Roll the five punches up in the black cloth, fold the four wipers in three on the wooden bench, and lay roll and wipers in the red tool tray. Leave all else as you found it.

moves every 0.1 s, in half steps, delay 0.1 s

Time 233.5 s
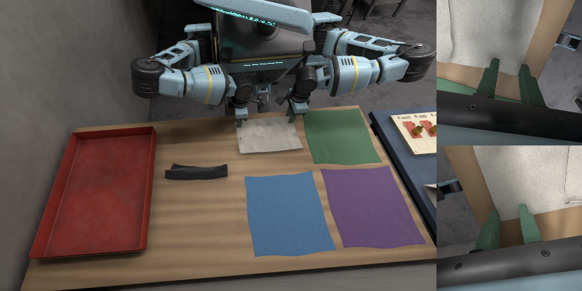C560 R514687383500600500508500400028e442609370 L571688388500600500492500600029e646615385

R500506500
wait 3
R500504500
hold
hold
R500504500500498500496 L500502500500500500496
hold
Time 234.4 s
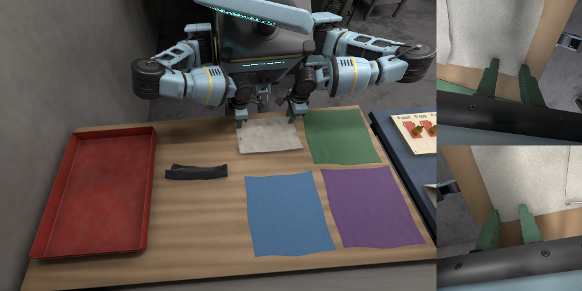C560 R514688383500600500507500400028e442610370 L571689388500600500492500600029e646615384

L500502500500500500496
R500504500500500500496
L501502497500500500496
R500504500503500501496
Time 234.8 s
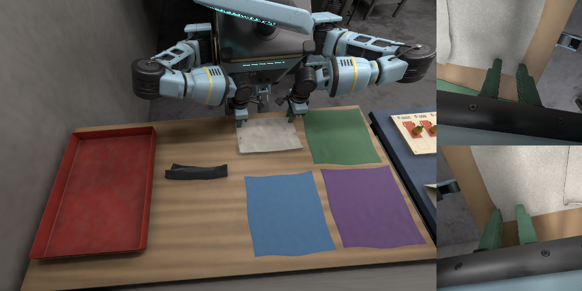C560 R514688383500600500508500400021e442610370 L571689388500600500492500600023e646615384

L500502500500500500496
R500504500500500500496 L500502500
L500502500500500500496
R499504503500500500496
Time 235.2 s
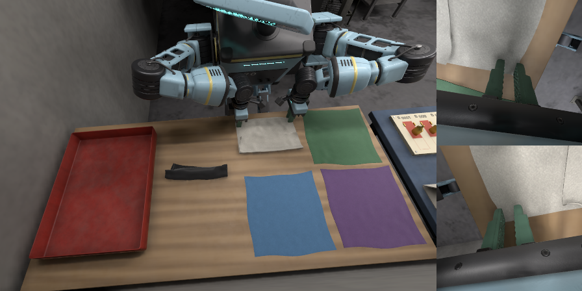C560 R514688383500600500508500400015e442610370 L571689388500600500492500600015e646615384

L500502500502500499497
R500504500500500500497
L500502500500500500497
R500504500500500500497
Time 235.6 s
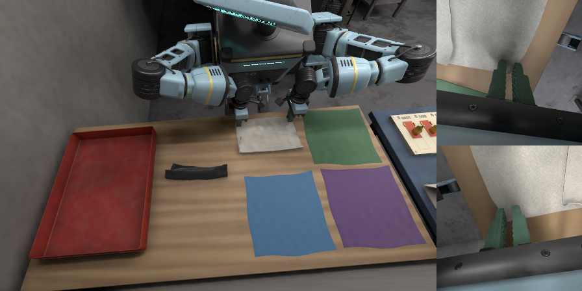C560 R514688383500600500508500400010e442610370 L571689388500600500492500600010e646616384

hold
R499504498502500499497
hold
hold
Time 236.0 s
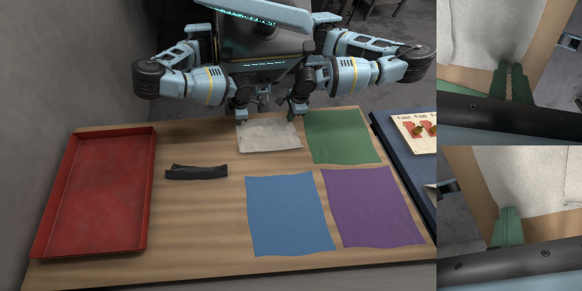C560 R514688383500600500508500400000e442610370 L571689388500600500492500600009e646616384

hold
hold
hold
hold
hold
hold
hold
L502504499
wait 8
R500496500 L500494500500500500504
R500488500 L500488500e500486504
